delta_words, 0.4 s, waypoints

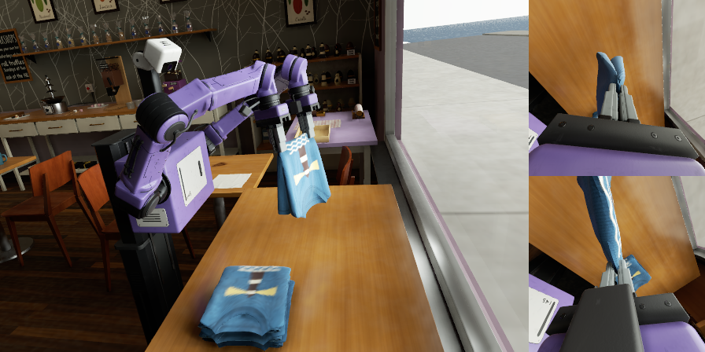R 11 302 1014, 13 98 -12, 75 -18 -63, 9. L 110 301 1131, 13 98 -12, 75 -18 -63, 7. Base. Camera 1444, -4 35 93, 99 11 0

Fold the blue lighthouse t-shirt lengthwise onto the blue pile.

R left 4 up 3 near 2 tipnear 1 cw 10 tipright 1 close 4 L right 14 up 3 near 20 tipnear 1 cw 9 tipright 1 close 1 B500500500
